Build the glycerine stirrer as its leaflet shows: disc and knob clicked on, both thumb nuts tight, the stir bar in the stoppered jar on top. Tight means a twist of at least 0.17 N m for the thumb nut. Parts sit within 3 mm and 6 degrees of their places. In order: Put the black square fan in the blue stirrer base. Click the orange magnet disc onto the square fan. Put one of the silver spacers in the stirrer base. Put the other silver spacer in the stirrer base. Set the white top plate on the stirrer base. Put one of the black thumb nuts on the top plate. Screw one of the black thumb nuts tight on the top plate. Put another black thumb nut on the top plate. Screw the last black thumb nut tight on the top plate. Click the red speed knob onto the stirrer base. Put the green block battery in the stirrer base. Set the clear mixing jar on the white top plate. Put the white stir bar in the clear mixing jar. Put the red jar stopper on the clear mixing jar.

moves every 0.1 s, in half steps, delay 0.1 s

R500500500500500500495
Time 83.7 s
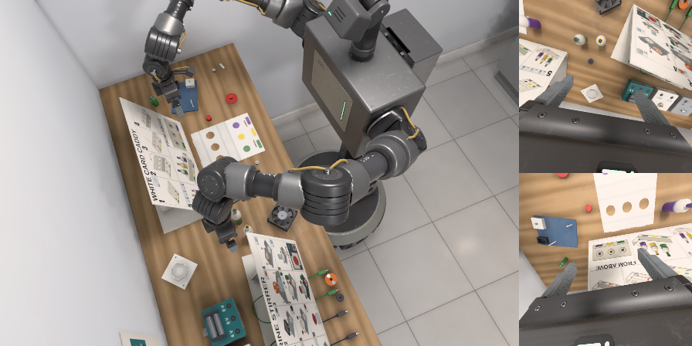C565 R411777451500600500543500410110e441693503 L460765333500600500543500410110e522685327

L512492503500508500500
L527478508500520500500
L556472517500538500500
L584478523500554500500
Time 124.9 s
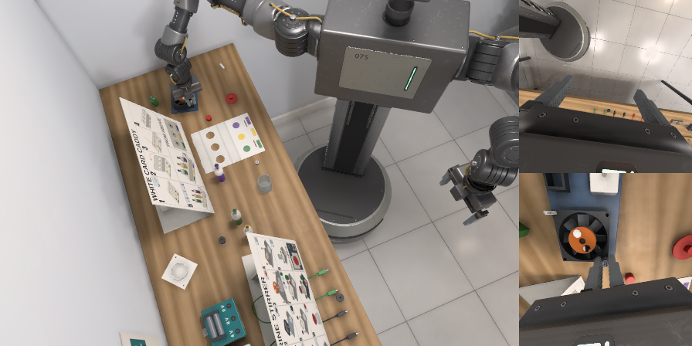C565 R412824483500600500593500537012e437709518 L616754345500600500532500405110e672658352

hold
hold
hold
R501498502
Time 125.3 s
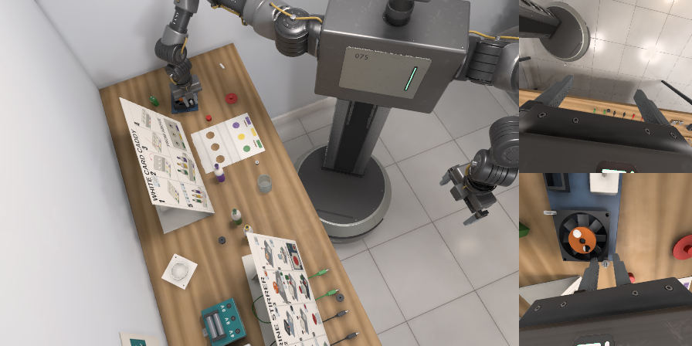C565 R412824483500600500593500537030e437709518 L616754345500600500532500405110e672658352

R500476500e507492511
R505454495e512482515 Le499498498
R529452471e509482510 Le499500498
R556464447e499490498
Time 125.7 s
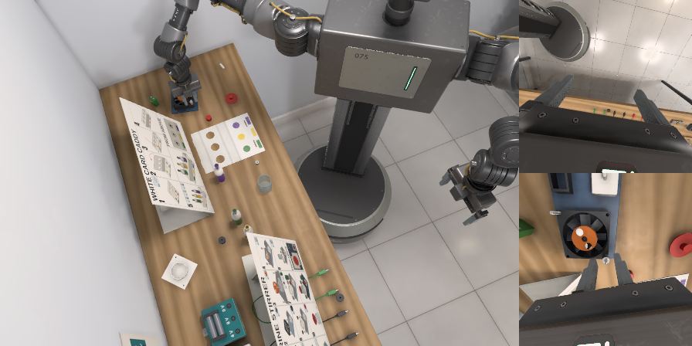C565 R413818482500600500593500537030e439707520 L616754345500600500532500405110e671658352

R572484429e485504481
R578498423e470510467
R579506418e462514450
R580504420e456514439
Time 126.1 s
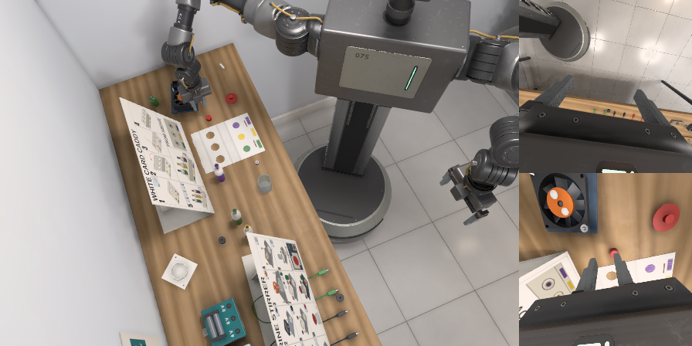C565 R427815468499600500593501537030e434708514 L616754345500600500532500405110e672658352

R580504422e452516424
R582502422
R582504420
R580502420
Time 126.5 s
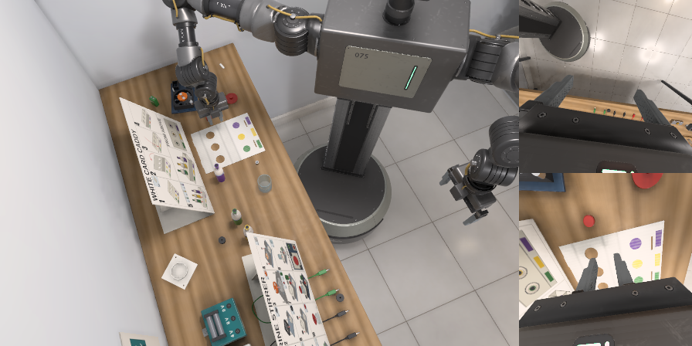C565 R444816452499600500593501537030e424711495 L616754346500600500532500405110e671658352

R580502420
R582502420
R580500422
R582498420
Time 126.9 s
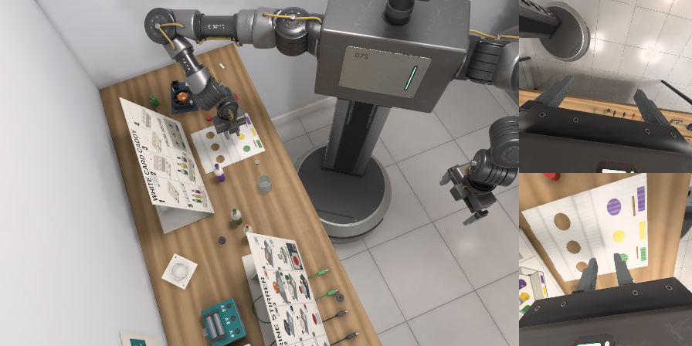C565 R458817438500600500593500537030e417714471 L616754345500600500532500405110e671658352

R580500422
R574506428
R554520448
R531530471
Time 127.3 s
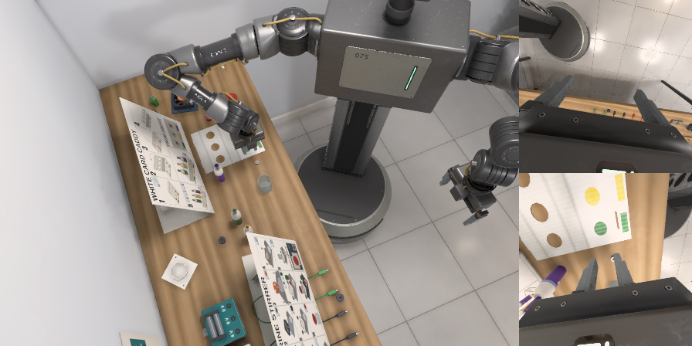C565 R475817420500600500593500537030e422721429 L616754345500600500532500405110e671658352

R514524490
hold
hold
R500500500
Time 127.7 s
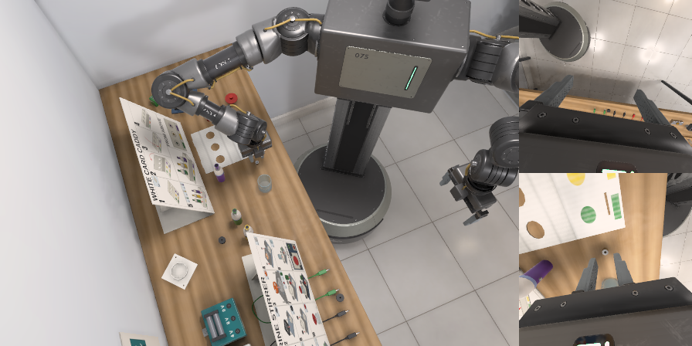C565 R478821418500600500593500537030e423724426 L616754345500600500532500405110e671658352

hold
hold
R498522501
R498546501
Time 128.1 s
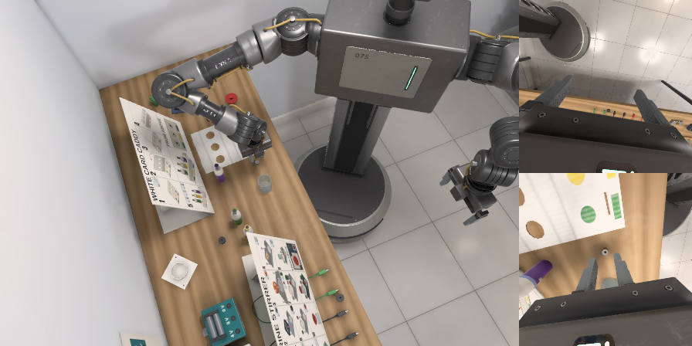C565 R478821418500600500593500537030e423724426 L616754345500600500532500405110e672658352

R498556501
R500548500
R500528500
R500510500
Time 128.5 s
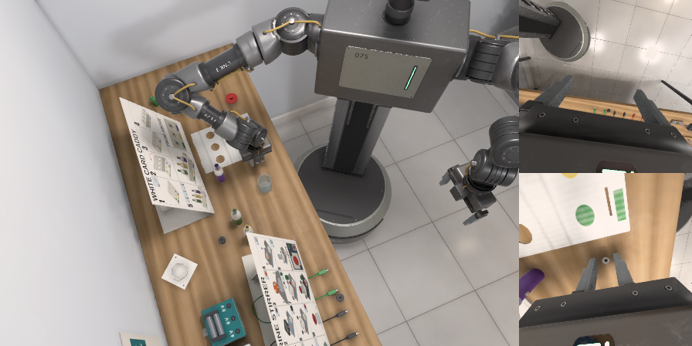C565 R478832418500600500593500537030e424731428 L616754345500600500532500405110e672658352

hold
hold
hold
R500500500502500499470
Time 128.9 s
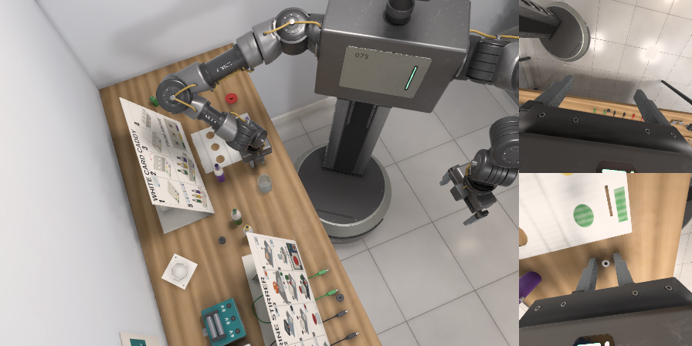C565 R478832418500600500593500537030e424731428 L616754345500600500532500405110e672658352

hold
hold
R502500499
hold
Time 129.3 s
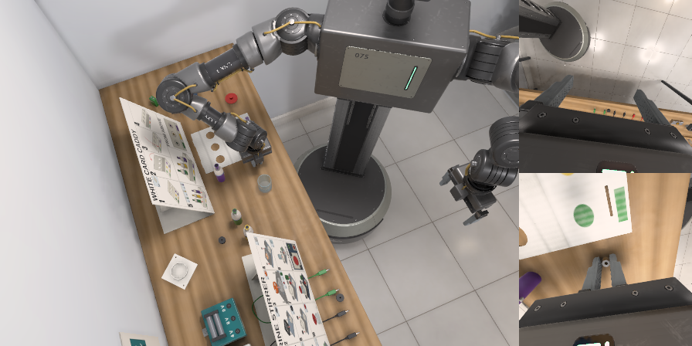C565 R478832418500600501593500537012e424731428 L616754345500600500532500405110e672658352

hold
hold
hold
R495478505
R485458512500504500500
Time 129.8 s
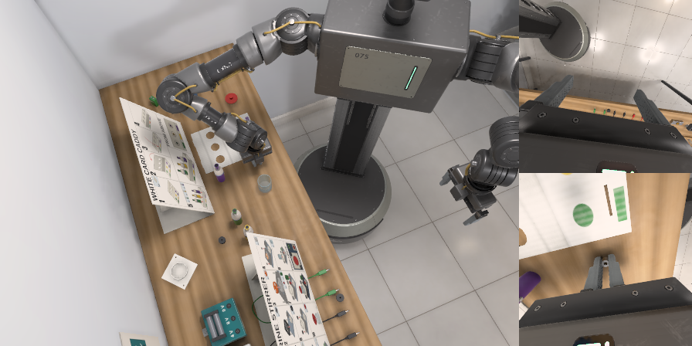C565 R478831418500600501593500537012e424730428 L616754345500600500532500405110e672658352

R462454535500514500500
R437464559500522500500
R423476575500528500500
R418484578500528500500
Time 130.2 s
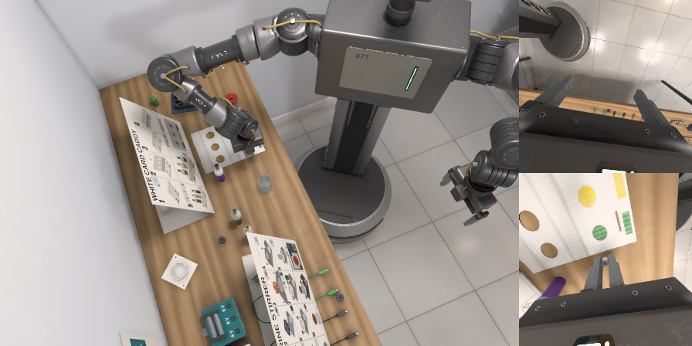C565 R469824426500600501596500527012e419724441 L616754345500600500532500405110e672658352

R418486578500528500500
R419484576500528500500
R421482574500530500500
R419480576501530502500e538464639
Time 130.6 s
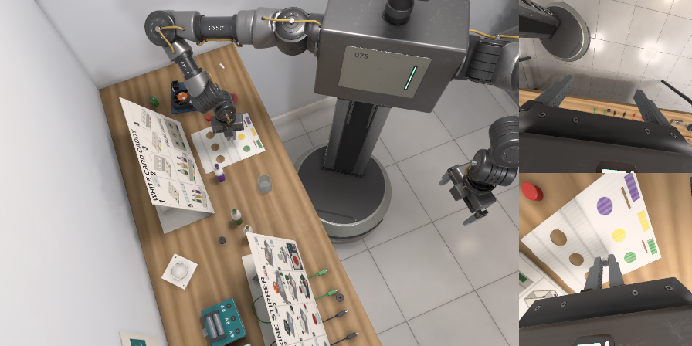C565 R450820444501600501600499504012e419712481 L616754345500600500532500405110e672658352

R417480577501530502500
R419482576498528501500
R418484578500528500500
R418486578501528502500
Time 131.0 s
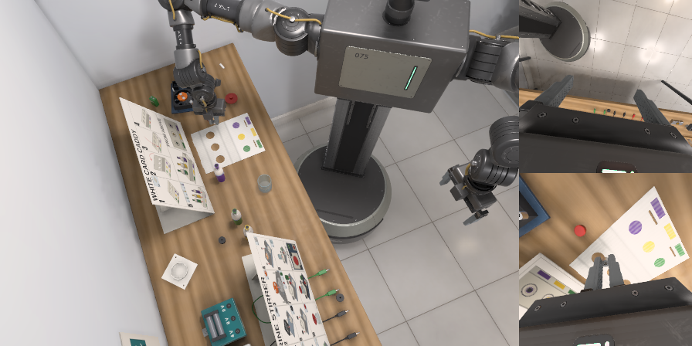C565 R434816460501600500599499484012e429706505 L616754346500600500532500405110e672658352

R419488574501528502500e540482562
R419488574501528502500e534490549
R417488577500530500500e529490540
R418488578500530500500e519486524
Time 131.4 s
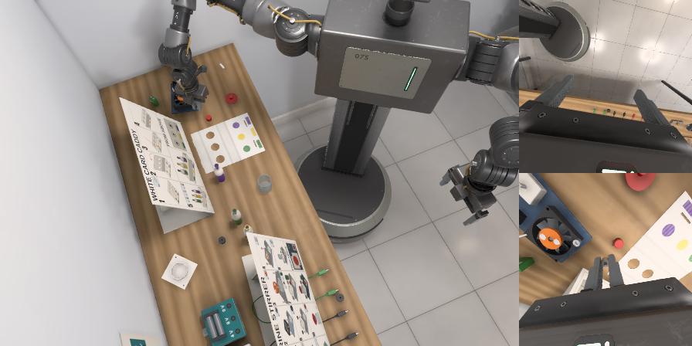C565 R419814473500600500594500467012e435703514 L616754345500600500532500405110e672658352

R418488578502528499500e512494515
R419486576502528501500
R421492574501528502500
R428502569501526502500
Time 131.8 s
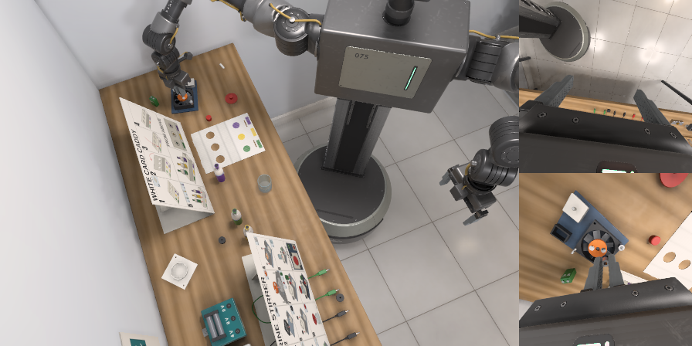C565 R400812491501600500584500446012e438701518 L616754345500600500532500405110e672658352

R446518552501520502500
R465528532501512502500
R485522512
hold
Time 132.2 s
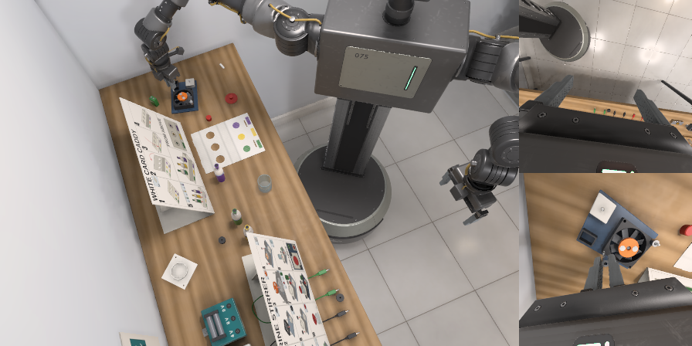C565 R393816499500600500578500438012e436704516 L616754346500600500532500405110e672658352

hold
hold
hold
R501514504
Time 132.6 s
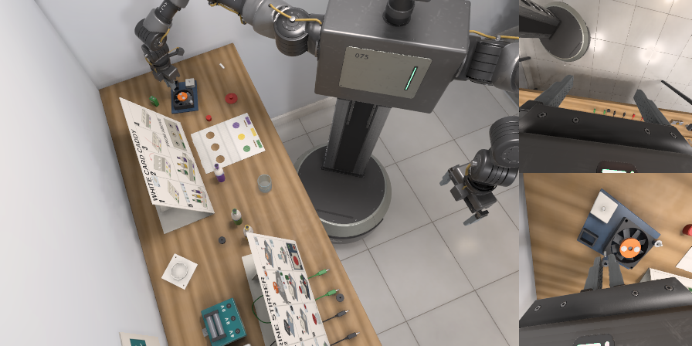C565 R393816498500600500579500438012e436705516 L616754345500600500532500405110e672658352

R501528504499502498500
R501538502
R501538502500500500500
R502524499
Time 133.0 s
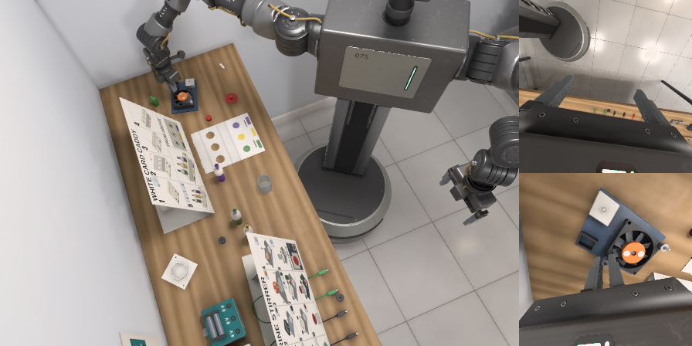C565 R393822499501600500578499437012e434707514 L616754345500600500532500405110e672658352

hold
hold
R501500502
hold
R501500502500500500514
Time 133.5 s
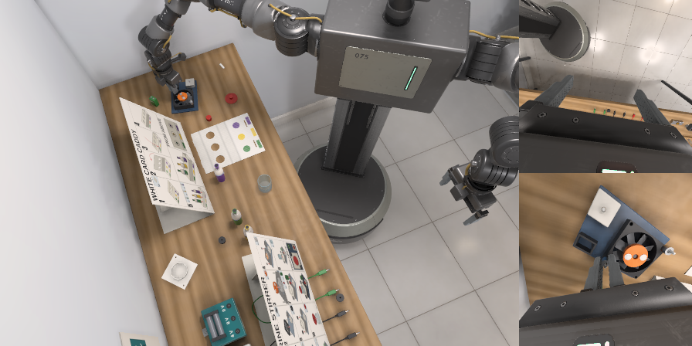C565 R393824499500600500578500438012e434709513 L616754345500600500532500405110e672658352

hold
hold
hold
R499486498
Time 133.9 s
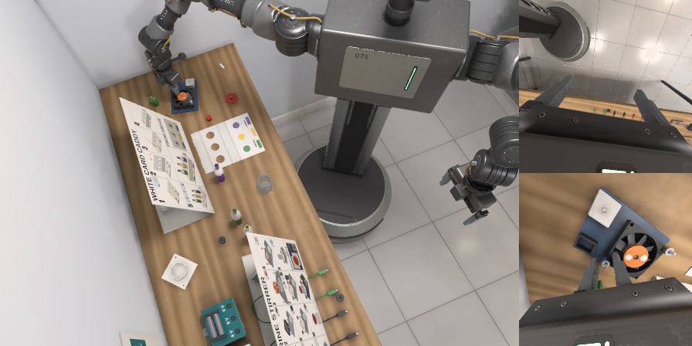C565 R393824499500600500578500438026e434709513 L616754345500600500532500405110e672658352

R499464498
R509448481500496500500
R526446449500490500500
R539454421500484500500e506480507
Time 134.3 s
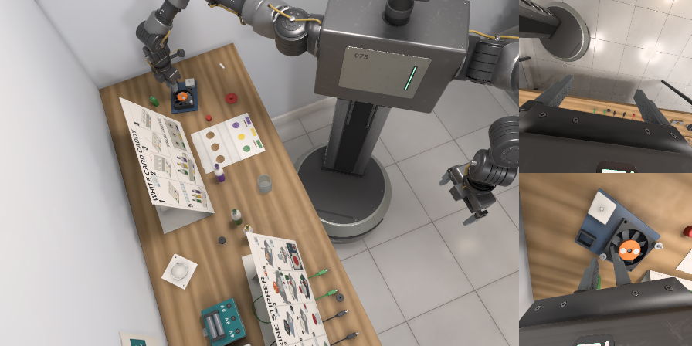C565 R395815495500600500580500440026e436703516 L616754346500600500532500405110e671658352

R545466405500480500500
R547476398499478498500
R549480398499478498500
R547480400499480498500
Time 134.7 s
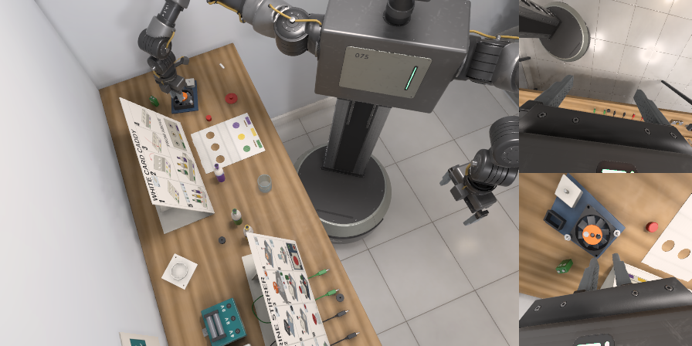C565 R403810478500600500587500451026e435702514 L616754345500600500532500405110e672658352

R547480400500480500500
R549478399500480500500
R549478399500478500500e470516450
R547478400499478498500e469518446
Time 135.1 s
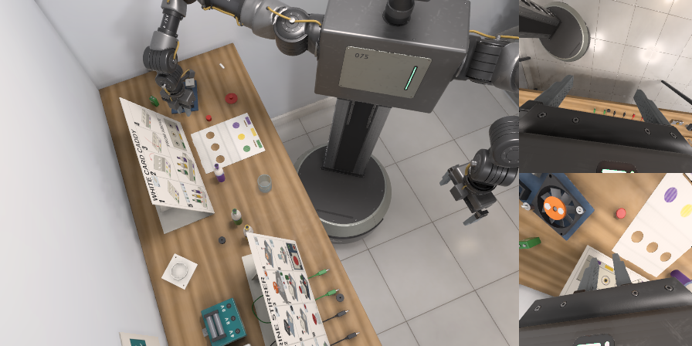C565 R414805455500600500594500466026e428703504 L616754345500600500532500405110e671658352

R547480400499480498500e468520434
R548480402500480500500
R548478402500480500500
R547478400499478498500
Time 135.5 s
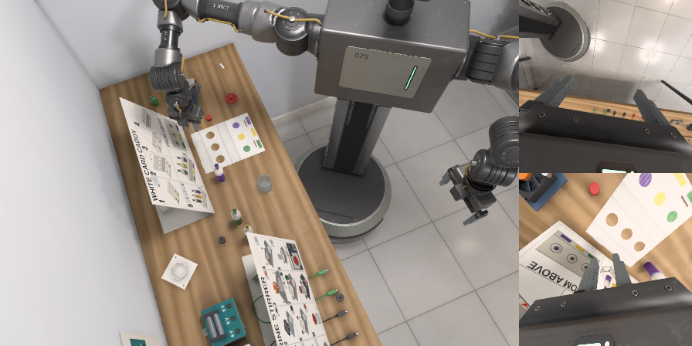C565 R422801437500600500598500478026e423706494 L616754345500600500532500405110e671658352

R549480399499478498500
R549480399500480500500
R547480400500480500500
R549482398500478500500
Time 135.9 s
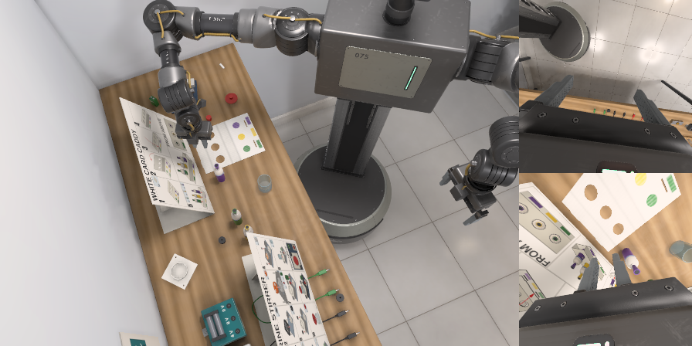C565 R433796414500600500600500494026e417710469 L616754345500600500532500405110e671658352

R549486399500478500500e495506383
R549488399500480500500e502492379
R546488402500480500500e510474383 Le498500501
R543490414500482500500e513468397
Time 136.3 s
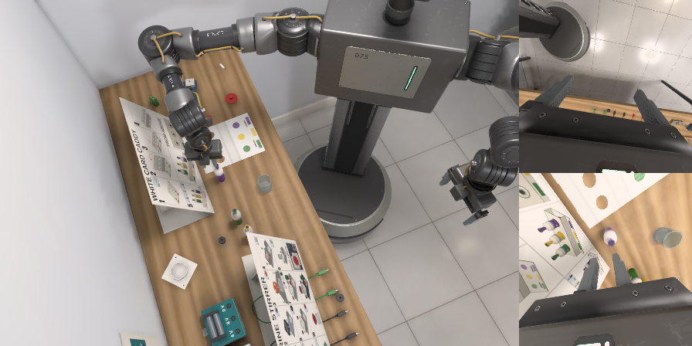C565 R441794396501600500600499507026e416711451 L616754345500600500532500405110e671658352

R532492433500486500500e516470421
R520496459500492500500e510478452
R508498483e505494480
Re499502498
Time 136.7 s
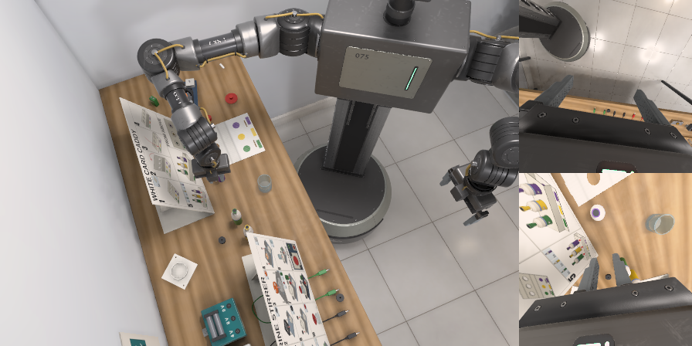C565 R447793384500600501599500516026e419705433 L616754345500600500532500405110e671658352

hold
hold
B501500500
B509500500
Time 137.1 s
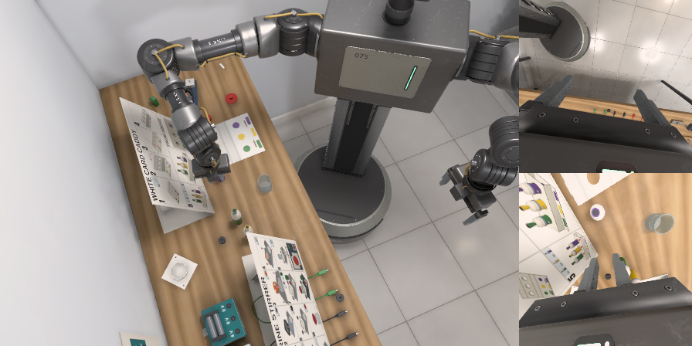C565 R447793384500600500599500516026e419705434 L616754345500600500532500405110e671658352

B523500500
R498502494 B538500500
B549500500
B555500499
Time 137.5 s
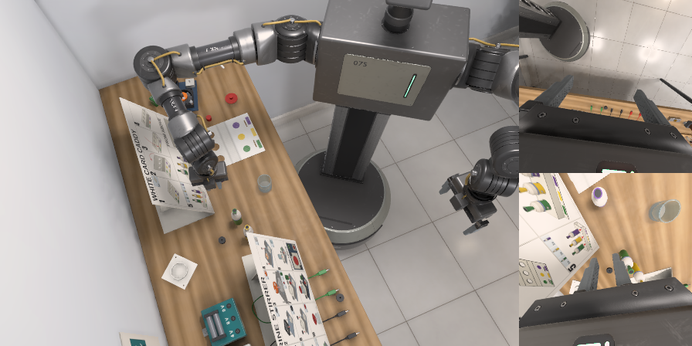C565 R444792371500600500599500516026e416705420 L612754333500600499532499405110e668658338

B554500499
B548500499
B535500500
B519500500
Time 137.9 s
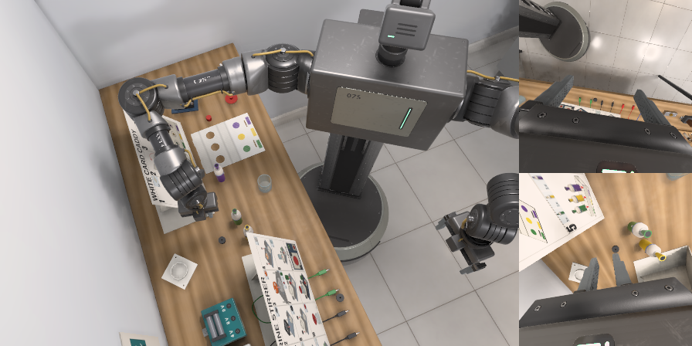C565 R438793350501600501599499516026e411705401 L607754311500600501532500405110e663658319

hold
hold
hold
hold
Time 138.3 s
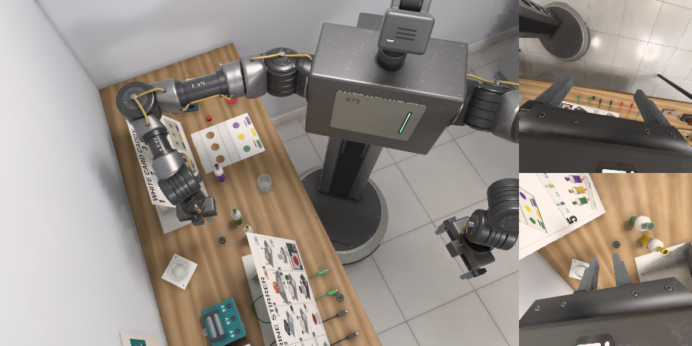C565 R438792351500600500599500516026e410705400 L607754312500600500532500405110e662658318

hold
hold
hold
hold
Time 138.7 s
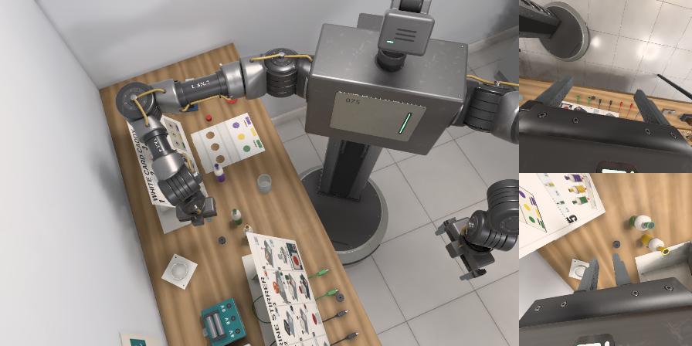C565 R438793349500600501599499516026e410705400 L606754311500600500532500405110e662658318

R488504487500508500540e502496491
R474514468500518500540e505490480
R458528445500528500540e509500466
R449540435500534500540e513512457
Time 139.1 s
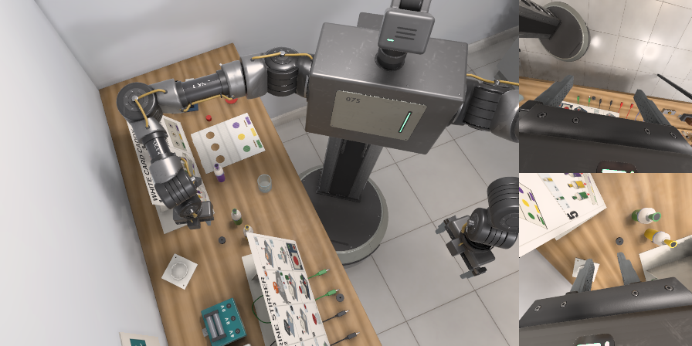C565 R435794346501600500600499508050e411705398 L607754311500600500532500405110e662658318

R444552432500536500540e515524448
R444554432499536502539e522528444
R444558432499536502500e527534441
R444558432499536502500e532536437
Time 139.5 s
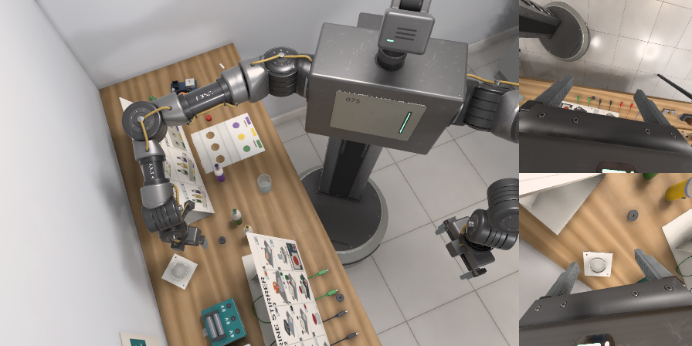C565 R422806330501600501598500479110e416710384 L607754311500600500532500405110e662658318

R446556434498536501500e536542436
R450556439499532502500e542550434
R466554460499522502500
R484546480498512501500
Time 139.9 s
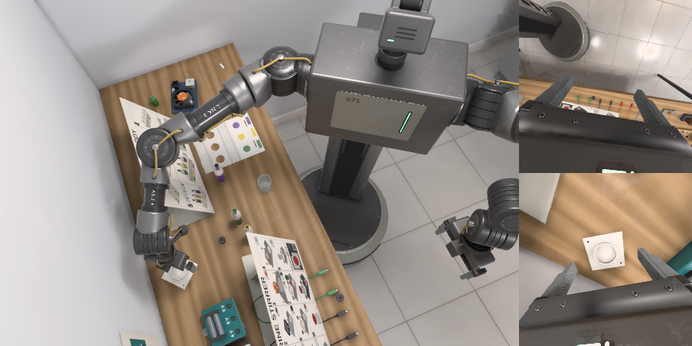C565 R412817319500600500591500459110e424719371 L607754311500600500532500405110e662658318

R495528495498504501500
hold
hold
hold
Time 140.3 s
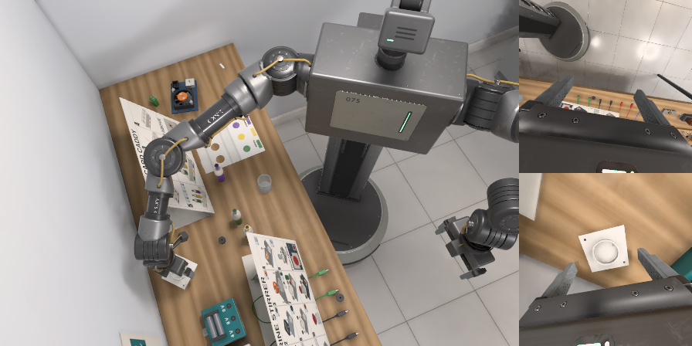C565 R412821318500600500591500458110e425722370 L607754311500600500532500405110e662658317

hold
R499524498
R499548498
R502560499
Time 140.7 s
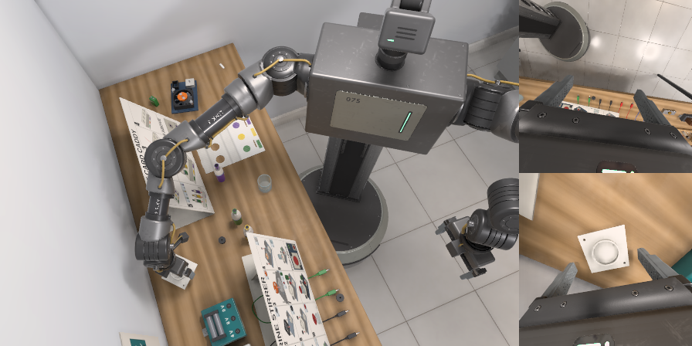C565 R412824318500600500591500458110e425723370 L607754311500600500532500405110e662658317

R501550498
R499530498
R500512500
hold
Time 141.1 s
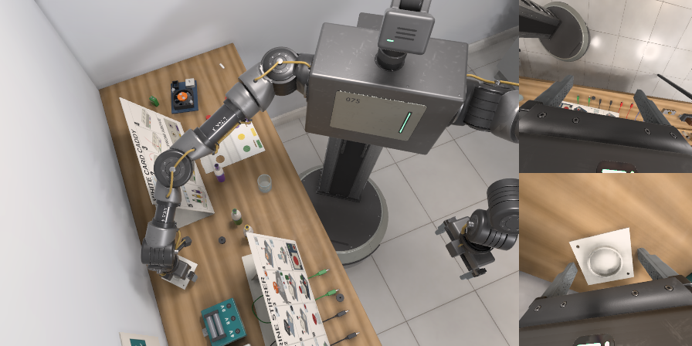C565 R412833317500600500591500458110e430730367 L607754311500600500532500405110e662658318

hold
hold
R499500498502500499460
R499500498502500499460
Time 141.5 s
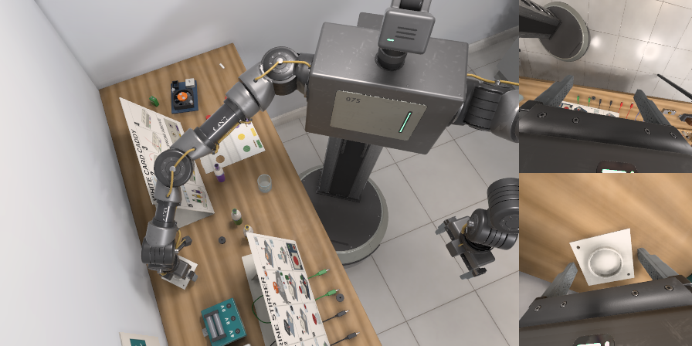C565 R412833318500600500591500458110e429730367 L607754311500600500532500405110e662658318

R500500500500500500460
R501500502500500500460
R501500502500500500490
R500500500500500500490
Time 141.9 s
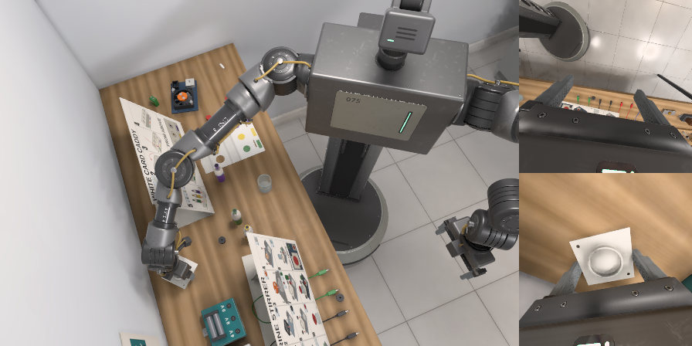C565 R412833318500600500591500458091e430730366 L607754311500600500532500405110e662658317

R500500500500500500490
hold
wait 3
R502474501
R507448504
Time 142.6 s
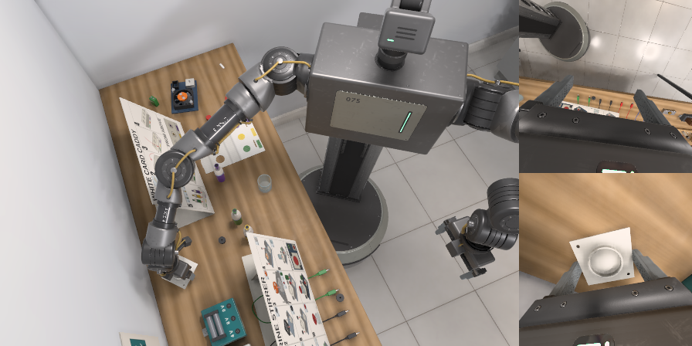C565 R412832318500600501591500458091e429729367 L607754311500600500532500405110e662658318

R522424519498496501500
R541418536500492500500e449438558
R552414552500492500500e450436566
R559422563499490498500
